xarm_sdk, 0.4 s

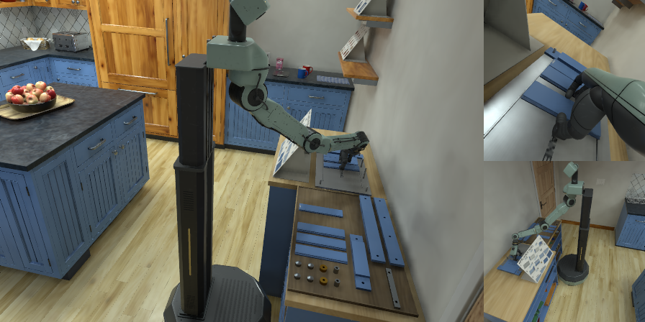R 593 497 19, -12 -1 -99, 9 100 -2, 25, tips 23 26 129, 23 86 132, 8 54 76, -13 52 67. Base. Camera 179 -1194 912, -8 87 -48, 99 12 6
arm.set_servo_cartesian([592.8, 497.2, 19.5, -178.9, -6.7, 174.6])
arm.set_gripper_position(186)
arm.move_thumb(22.6, 25.8, 129.2)
arm.move_index(22.8, 85.9, 131.6)
arm.move_middle(7.8, 54.2, 75.7)
arm.move_ring(-13.4, 52.0, 67.0)
base.move(0.0, 0.0, 0.0)

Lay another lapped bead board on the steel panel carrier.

arm.set_servo_cartesian([590.0, 497.9, 16.6, -178.8, -8.5, 174.6])
arm.set_gripper_position(76)
arm.move_thumb(23.1, 34.1, 126.7)
arm.move_index(24.0, 76.5, 128.6)
arm.move_middle(7.8, 53.8, 75.9)
arm.move_ring(-13.4, 52.1, 67.0)
